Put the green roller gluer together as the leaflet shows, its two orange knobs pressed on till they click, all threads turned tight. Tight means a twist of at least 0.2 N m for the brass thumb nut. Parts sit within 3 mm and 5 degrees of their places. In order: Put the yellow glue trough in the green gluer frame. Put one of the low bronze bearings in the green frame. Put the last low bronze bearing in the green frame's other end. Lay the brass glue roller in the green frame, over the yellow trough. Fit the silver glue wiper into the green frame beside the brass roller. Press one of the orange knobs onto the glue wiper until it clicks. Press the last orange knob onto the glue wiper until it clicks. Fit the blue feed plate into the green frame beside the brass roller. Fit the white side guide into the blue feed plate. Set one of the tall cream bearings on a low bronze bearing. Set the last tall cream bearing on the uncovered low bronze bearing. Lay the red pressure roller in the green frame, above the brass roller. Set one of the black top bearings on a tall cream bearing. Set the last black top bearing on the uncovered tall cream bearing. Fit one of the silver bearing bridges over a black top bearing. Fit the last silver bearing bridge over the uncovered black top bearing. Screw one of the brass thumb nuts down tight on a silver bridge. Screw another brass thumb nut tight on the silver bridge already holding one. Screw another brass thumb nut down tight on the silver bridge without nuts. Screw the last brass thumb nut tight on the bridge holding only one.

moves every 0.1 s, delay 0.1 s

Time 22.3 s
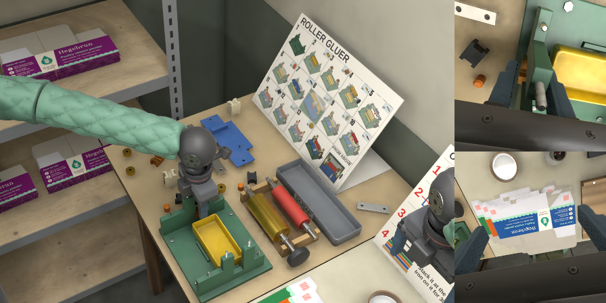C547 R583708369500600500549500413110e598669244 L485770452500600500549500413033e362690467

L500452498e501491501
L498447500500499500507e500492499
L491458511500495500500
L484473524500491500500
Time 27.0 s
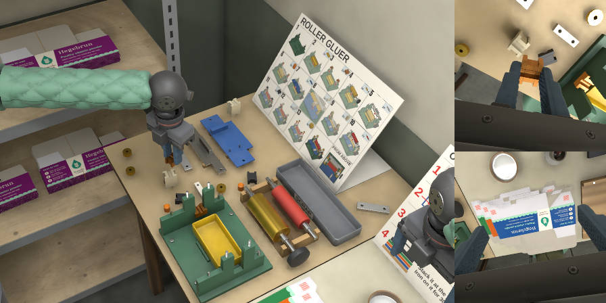C547 R583709369500600500549500413110e598669244 L470751475500600501576501435024e345688460

Re499503506 L527480453500506500500e532495514
L527481453500506500500
L529481449500507500500
L529483449500507500500
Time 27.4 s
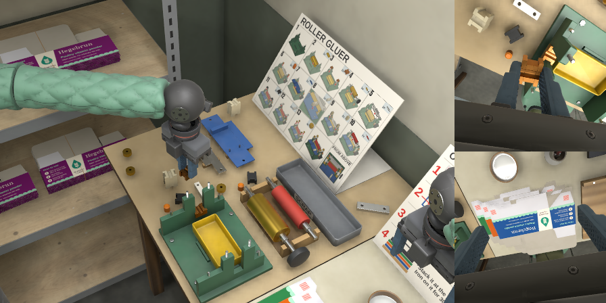C547 R583709369500600500549500413110e598669244 L481744457500600500570500429024e355687464

L527488452499507500500
L526490453499507500500e545493512
L527493452500507500500e548492512
L527496452500507500500e552494510
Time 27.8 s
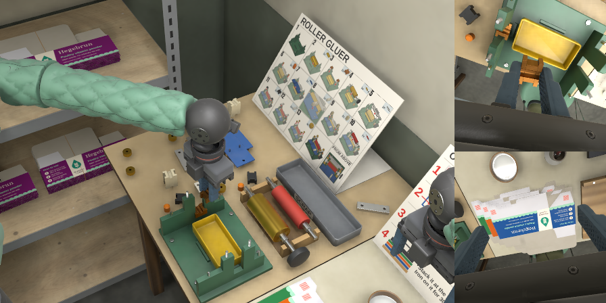C547 R583708369500600500549500413110e598669244 L493739437500600500562500422024e372684470

L527501452500507500500e552496509
L525511456500508499500e550499506
L521520462500508499500
L512524476499505500500
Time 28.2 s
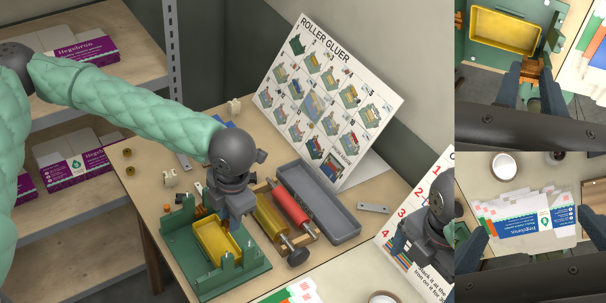C547 R583709369500600500549500413110e598669244 L505740418500600501554501416024e392682473

L504522490499503500500
L500513497
hold
hold
